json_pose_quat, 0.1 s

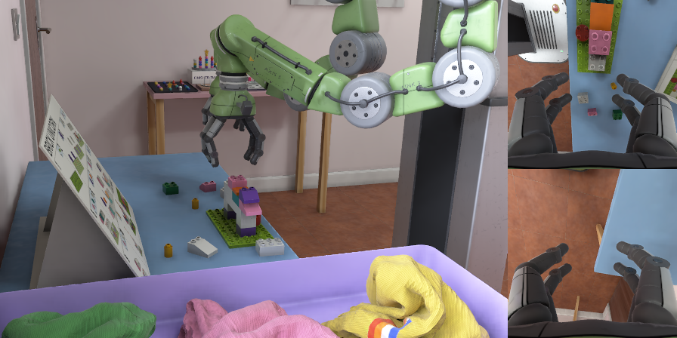R 261 -535 100, 0 0 -100, 99 17 0, 70, tips 18 -43 147, 18 44 147, -18 43 147, -18 -43 146. L 379 -119 130, 1 1 -100, 100 0 1, 70, tips 18 43 147, 18 -43 147, -18 -41 147, -18 41 147. Base. Camera 749 996 460, -34 -90 -29, -94 35 3
{"right": {"position": [0.261, -0.535, 0.100], "rotation": [0.001, -0.643, -0.766, -0.001], "gripper": 0.070, "thumb": [0.018, -0.043, 0.147], "index": [0.018, 0.044, 0.147], "middle": [-0.018, 0.043, 0.147], "ring": [-0.018, -0.043, 0.146]}, "left": {"position": [0.379, -0.119, 0.130], "rotation": [0.000, 0.707, 0.707, 0.005], "gripper": 0.070, "thumb": [0.018, 0.043, 0.147], "index": [0.018, -0.043, 0.147], "middle": [-0.018, -0.041, 0.147], "ring": [-0.018, 0.041, 0.147]}, "base": [0.000, 0.000, 0.000]}

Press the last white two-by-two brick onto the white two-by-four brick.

{"right": {"position": [0.261, -0.536, 0.100], "rotation": [0.002, -0.643, -0.766, -0.001], "index": [0.018, 0.043, 0.147]}, "left": {"position": [0.369, -0.169, 0.118], "rotation": [-0.001, 0.691, 0.723, 0.001], "gripper": 0.071, "thumb": [0.018, 0.044, 0.146], "middle": [-0.018, -0.042, 0.146], "ring": [-0.018, 0.042, 0.147]}}
